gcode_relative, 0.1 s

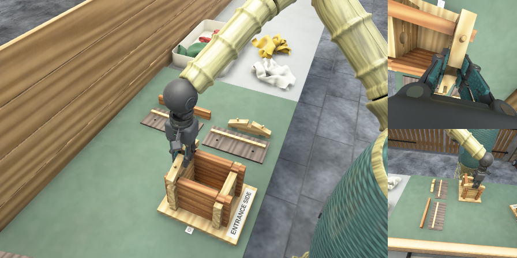R 602 56 198, 1 0 -100, 98 19 1, 24. Base. Camera 231 499 880, 42 -57 -70, -81 -59 -1

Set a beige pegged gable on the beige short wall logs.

G91 G1 X0.5 Y-0.4 Z-3.7 A0.0 B0.0 C0.0 S0.2
